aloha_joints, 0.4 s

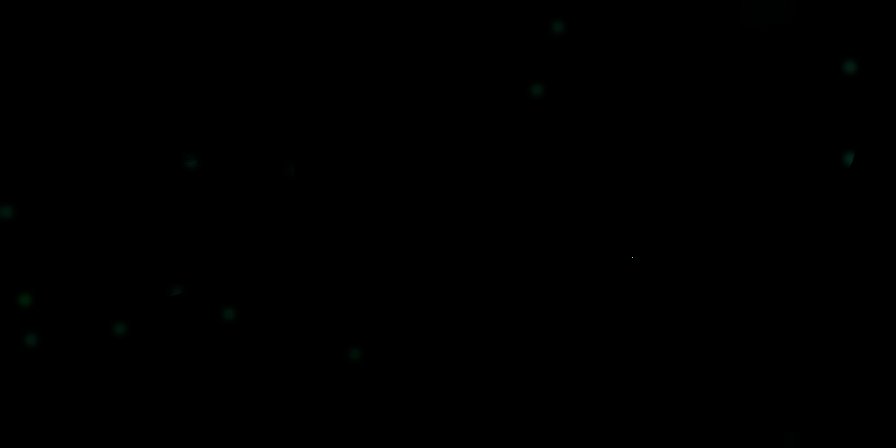R joints -26 138 44 73 130 -107 18, 458 -339 1318, 0 0 -100, 0 100 0, 80. L joints 121 76 -96 96 14 -21 78, 595 376 1568, 94 1 35, 0 100 0, 0. Torso joints 856. Camera -91 497 2100, 72 -40 -56, -49 -87 -1
[2.111, 1.327, -1.672, 1.679, 0.242, -0.364, 1.370, 0.00, -0.458, 2.415, 0.769, 1.274, 2.266, -1.863, 0.322, 1.00, 0.856]

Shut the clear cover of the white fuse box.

[1.909, 1.266, -1.592, 1.521, -0.150, -0.259, 1.724, 0.00, -0.454, 2.410, 0.767, 1.283, 2.265, -1.861, 0.325, 1.00, 0.857]
